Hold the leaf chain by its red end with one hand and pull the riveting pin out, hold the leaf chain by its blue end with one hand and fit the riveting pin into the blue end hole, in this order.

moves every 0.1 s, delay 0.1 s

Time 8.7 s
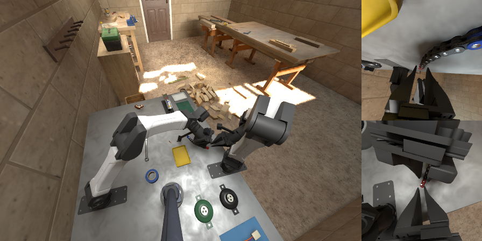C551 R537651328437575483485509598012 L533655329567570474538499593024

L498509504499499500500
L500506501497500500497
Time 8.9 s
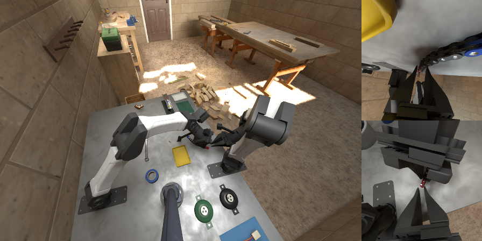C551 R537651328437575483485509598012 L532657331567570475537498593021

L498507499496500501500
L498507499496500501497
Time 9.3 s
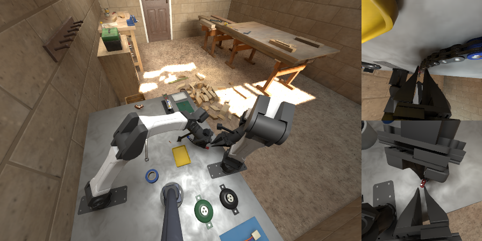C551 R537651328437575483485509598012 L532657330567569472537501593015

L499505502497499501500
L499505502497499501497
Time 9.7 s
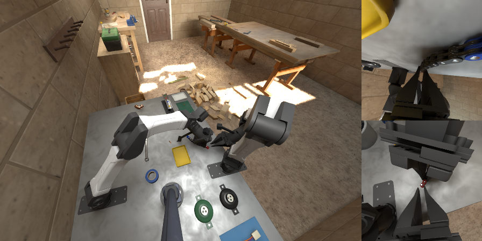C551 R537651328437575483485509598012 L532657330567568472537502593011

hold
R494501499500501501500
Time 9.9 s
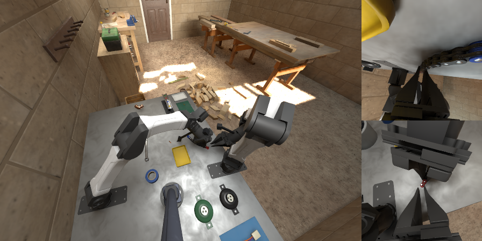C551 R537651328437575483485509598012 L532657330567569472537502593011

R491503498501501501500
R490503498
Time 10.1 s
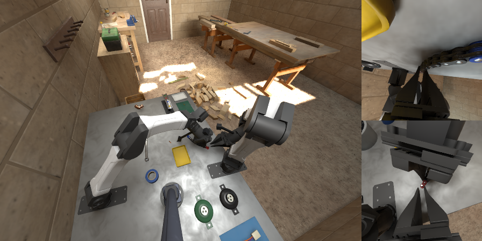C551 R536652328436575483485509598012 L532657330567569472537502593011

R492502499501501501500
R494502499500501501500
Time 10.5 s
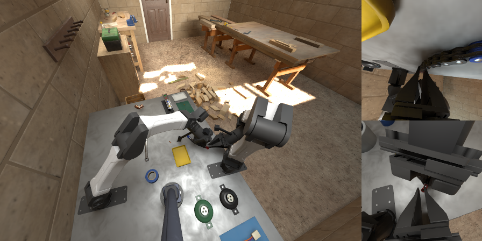C551 R533653327436575484486509599012 L532657330567569472537502593011

R498506501
R498506500
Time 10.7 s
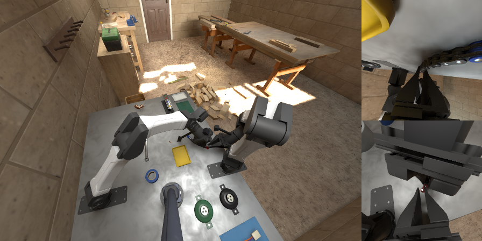C551 R533654328436575483486510599012 L532657330567569472537502593011

R498505500
hold
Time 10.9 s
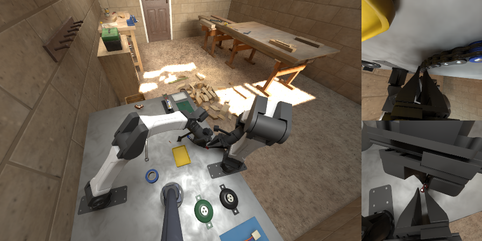C551 R533655328436575483485510598012 L532657330567569472537502593011

hold
hold
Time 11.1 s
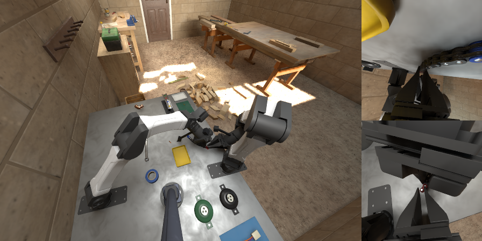C551 R533655328436575483485510598012 L532657330567569472537502593011

hold
hold
R498501500499501501488
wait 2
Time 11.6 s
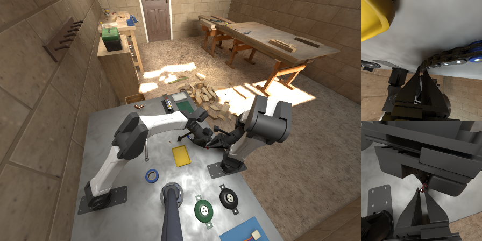C551 R533656328436575483486510598008 L532657330567569472537502593011

R498500500500500501500
hold
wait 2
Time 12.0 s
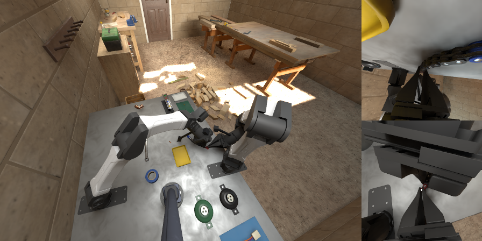C551 R533656328436575483486510598003 L532657330567569472537502593011

hold
R497496501500501503500 L484524495496498510500
R496492501499502504500 L469542491494497518500
R493486502498503507500 L457556487492496525500
R490481502497504509500 L447566483490495530500
R489477502496505511500 L446568483490495530500
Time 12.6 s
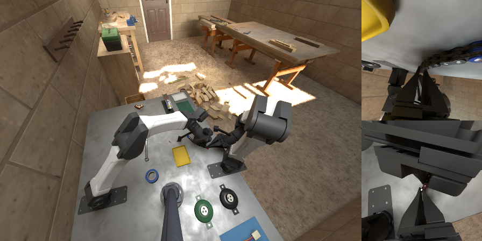C551 R533655328435574483486510599003 L532658330566570472537503593011

R490475502496506511500 L446568483
R490473501
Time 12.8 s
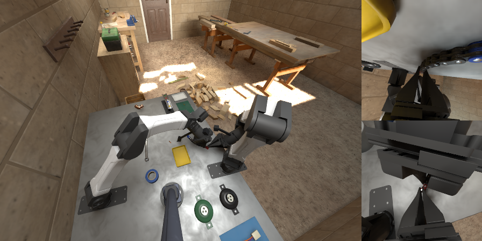C551 R533654328435574483487511599003 L531658330566570472537503593011

R491476501497505510500
R494482502
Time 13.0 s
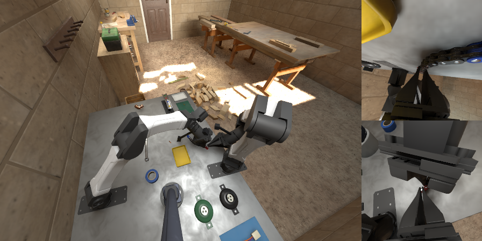C551 R532651328431571483488513598003 L531658330566570472537503593011

R498487503
hold
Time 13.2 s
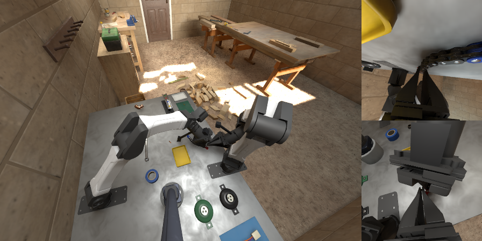C551 R531648328428567483489514598003 L531658330566570472537503593011

hold
hold
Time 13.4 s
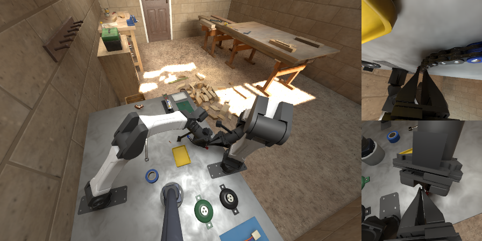C551 R531647328428567482489514598003 L531658330566570472537503593011

R508498506503499498500 L474528493496497515500
R517499508504497494500 L496494502500498502513
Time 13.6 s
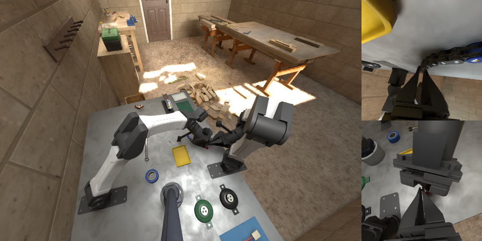C551 R531647328428567483489514598003 L531658330566570472537503593011

R520500509504497492500 L499488503501498500500
R517500507503497494500 L500489505
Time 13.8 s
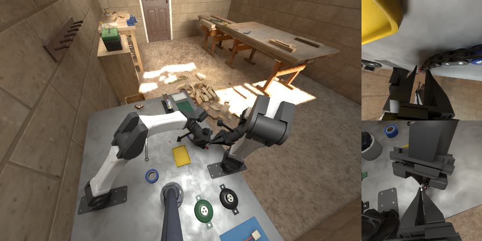C551 R535647329432571483488511599003 L532657330566569471537504593024

R513500505502498496500 L499488507
R510499504 L500486505503498500506
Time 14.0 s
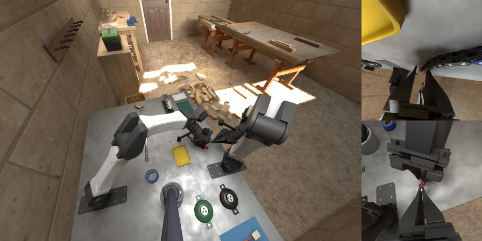C551 R537647330434573484486510599003 L531657330566569471536504593024

R504498506500498499500 L498480501501493504500
R500496508499496501500 L493474497498486510500
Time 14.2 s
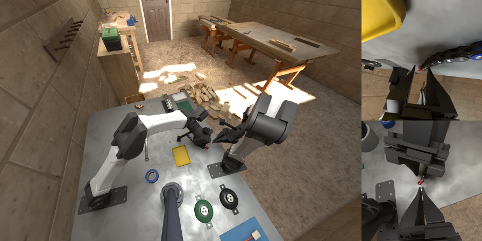C551 R539647331436575484486509599003 L531656330566570472535504594030

R499497510499496501500 L488472498496477514500
R498498511500495501500 L485474499495472516500
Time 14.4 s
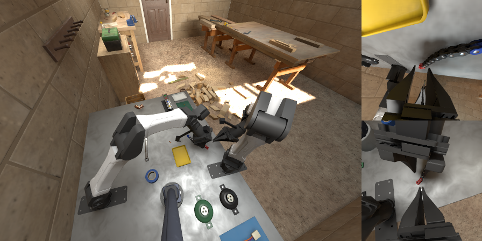C551 R539646333436575482484509598003 L530653330563574476527508596030

R497499513501495501500 L483479501495469516500
R496500515501495500500 L483483502496468515500
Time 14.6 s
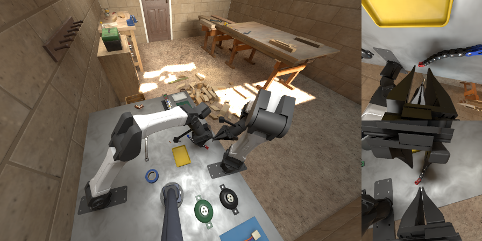C551 R539646335437574479479510597003 L525649330556582486502516599030

R495500516501496500500 L483485503498466514500
R494500517501496501500 L483486504499465513500
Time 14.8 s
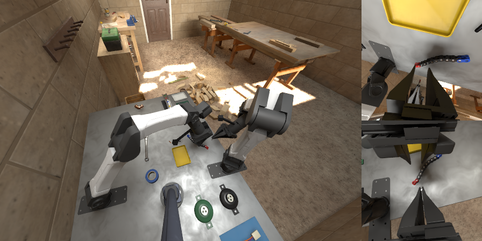C551 R538646337438575477475509596003 L522648330548587495478518596030

R493500517501495501500 L483490503501465511500
R492500517501495501500 L483493503502465510500
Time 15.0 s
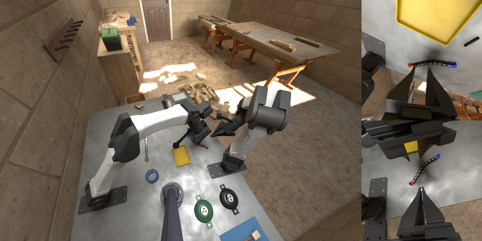C551 R537646340438574475472509596003 L518648331539592504454515587030

R491499517500495501500 L484493503504464509500
R489499517499494502500 L486493503505464508500
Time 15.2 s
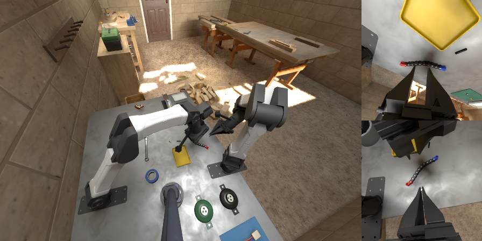C551 R536646342439574473469509595003 L515647332530594515433510574030

R487499518499494502500 L489494504507465506500
R486500518499494502500 L491493506509465504500
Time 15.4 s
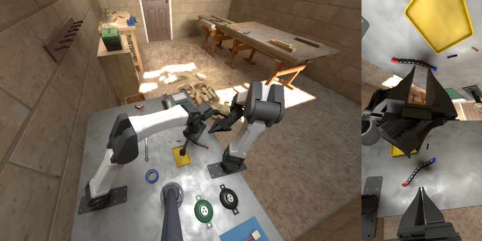C551 R534646346440574469464509593003 L512647333520595524417503555030

R484500518499493501500 L495495508512465501500
R482500518499492501500 L499498510514465500500
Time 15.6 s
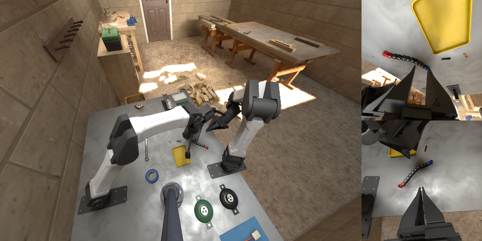C551 R532646348440573467461509592003 L511648334512594531408499540030

R478499516499490502500 L501499510516466499500
R475498513499489502500 L501499511518467498500
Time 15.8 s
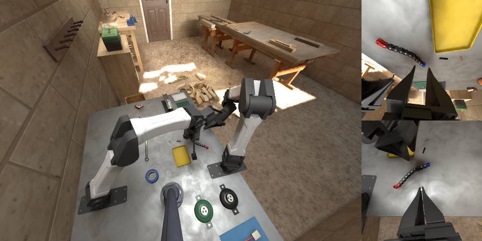C551 R528646352443573463454509588003 L510647336501590544401496510030

R468497508499487502500 L502500512519469496500
R463496504499484502500 L502501512520471494500
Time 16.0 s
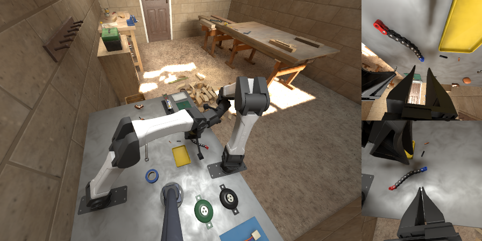C551 R523646355445573458447508584003 L510645339492583555401499487030

R460497499499484503500 L501497509517477494500
R463499497499486502500 L499493507514484494500
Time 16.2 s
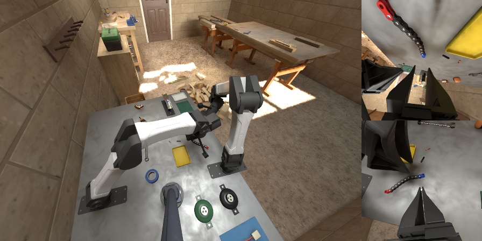C551 R516645355450572452437507577003 L511645341485576563405507469030

R475500496498491501500 L498496503508492497500
hold
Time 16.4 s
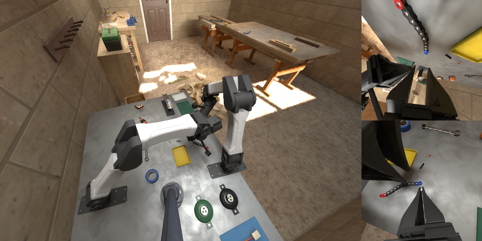C551 R510645354454572448430507571003 L511644343482571567409514461030

L500497499
R497500501499501501500
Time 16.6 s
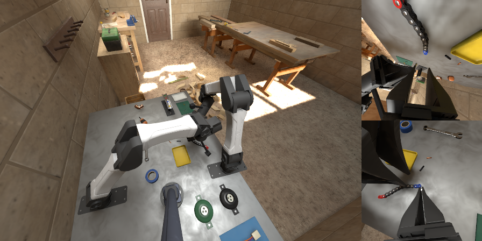C551 R509645354455571446429507570003 L510644342481571568409513460030

R498500501
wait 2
R500507498499500499500 L499509503498499502497
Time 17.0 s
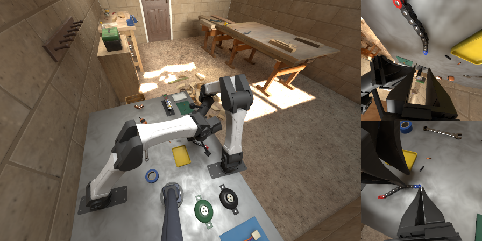C551 R508645354454571447429507570003 L510644342481571568409513460030

R502512495498500497500 L497521505495499505500
R503515494497499496500 L499528505494499506497
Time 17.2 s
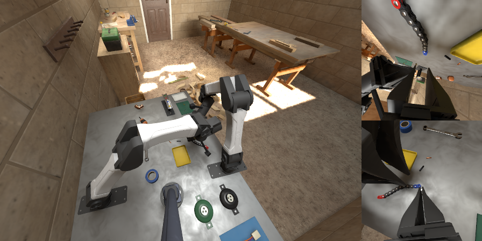C551 R508646354455572447429507570003 L510646343479572566409511459027

R502514494 L499527505494499506497
R501511495 L500522506
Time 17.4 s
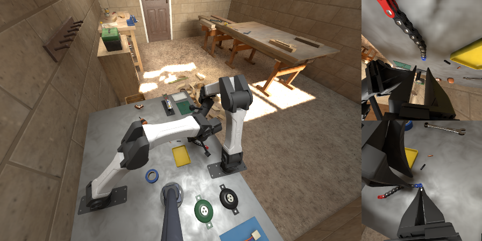C551 R509648353457572445428509569003 L510651344477573564409507459024

R501509496499500498500 L501516505
R500507497 L501510503
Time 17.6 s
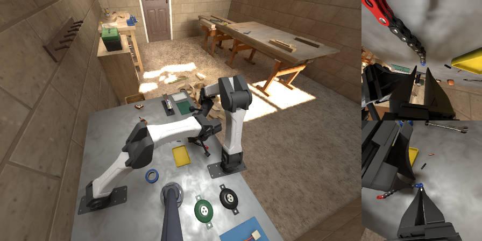C551 R509650352457572445428510569003 L510654345475574562409504458024

L501506502
hold
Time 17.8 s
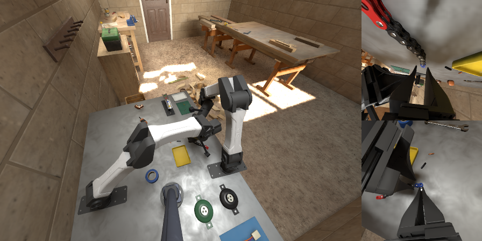C551 R509650352457572445429510569003 L510655345474574562409504458024

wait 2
L500504500499501499500
L499503500499501497500
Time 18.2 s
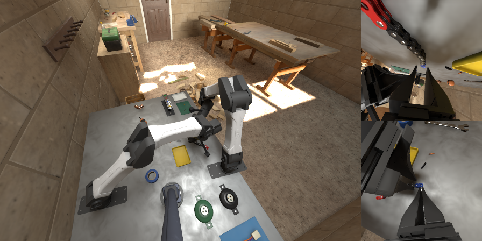C551 R509650352457572445429510569003 L510655345475574562409504458024

L498505499499500496500
L499503500499500495497
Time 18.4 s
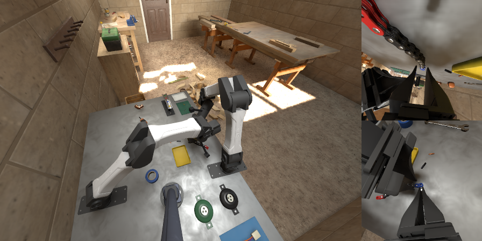C551 R509650352457572445429510569003 L510657345476575562409505459024

L502503499500500497500
L504507498500500500497
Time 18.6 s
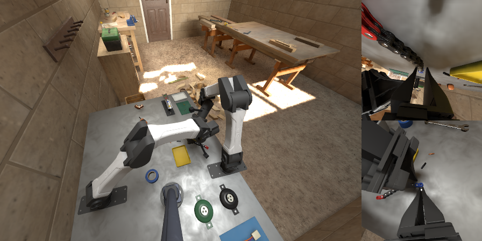C551 R509650352457572445429510569003 L510658344477575562409506459021

L502507499500500501500
L501507500500500502497
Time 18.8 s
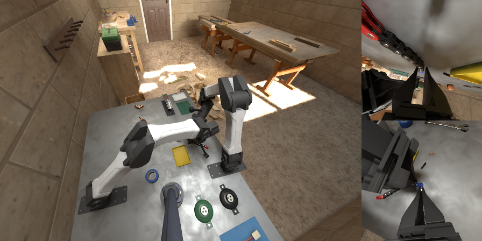C551 R509650352457572445429510569003 L510658344477575562409506459018

L501507500500500503500
L501507500500500504497
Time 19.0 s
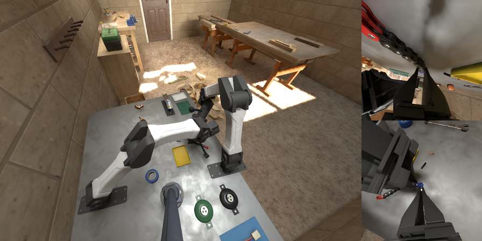C551 R509650352457572445429510569003 L511659344477575562409506459015

hold
L500507500500500503497
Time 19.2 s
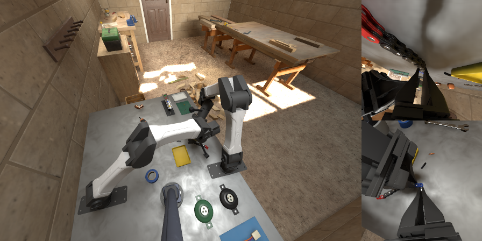C551 R509650352457572445429510569003 L511659344475574562409504459012

hold
hold
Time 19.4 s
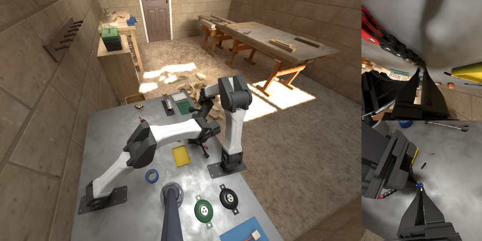C551 R509650352457572445429510569003 L511659344475574562409503459011

hold
hold
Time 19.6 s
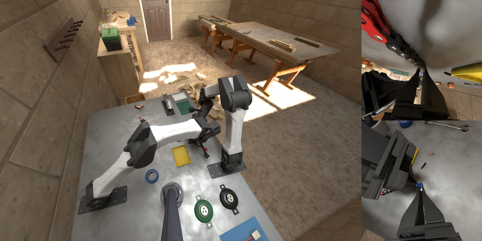C551 R509650352457572445429510569003 L511659344475574562409503459011

hold
hold
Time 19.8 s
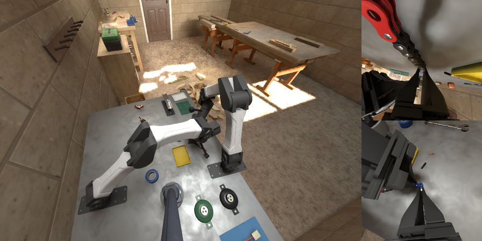C551 R509650352457572445429510569003 L511659344475574562409503459011

R498502495501498499500
R495501492502497498500
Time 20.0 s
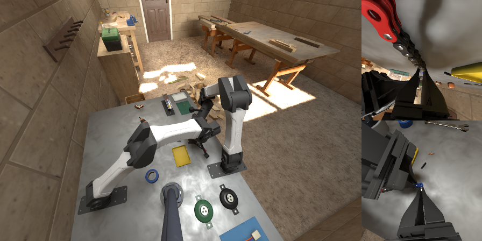C551 R509650352457572445429510569003 L511659344475574562409503459011

R494501491502497498500
R494500492503498498500
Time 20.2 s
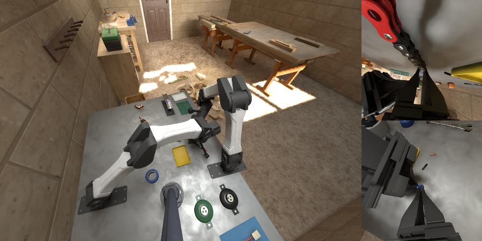C551 R508651350459573445427511568003 L511659344475574562409503459011

R495499494502499499500
R495498495
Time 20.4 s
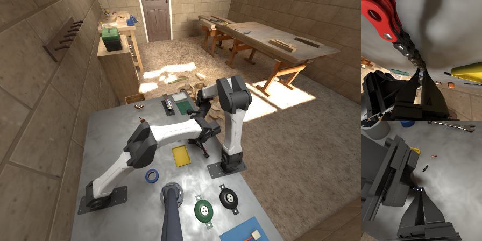C551 R507651349460573445427511567003 L511659344475574562409503459011

R496499497
hold
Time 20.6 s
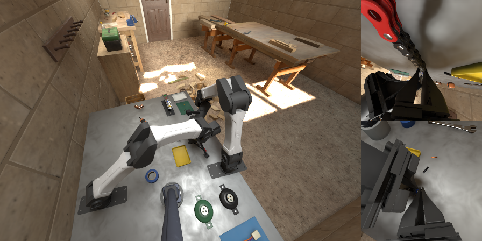C551 R506651348461574445427511567003 L511659344475574562409503459011

R499498499501500501500
hold
hold
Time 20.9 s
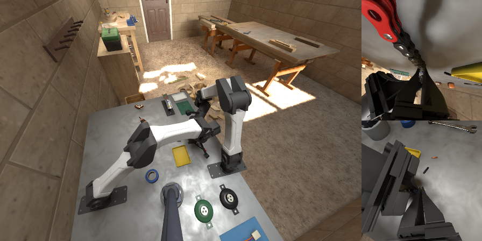C551 R506651348461574445427511567003 L511659344475574562409503459011

R498498500
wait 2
R502502501500500500500
R504505501
R503505500
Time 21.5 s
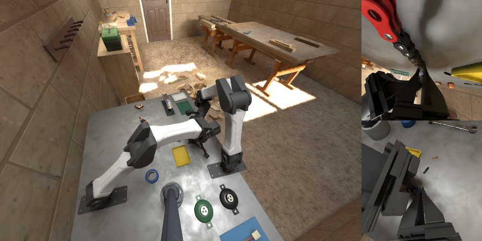C551 R507651348461574445427511567003 L511659344475574562409503459011

R503505500
R503505500
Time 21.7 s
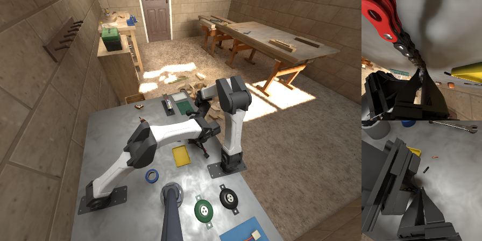C551 R507652348461574445426510567003 L511659344475574562409503459011

R503507500
R503511502501499498500
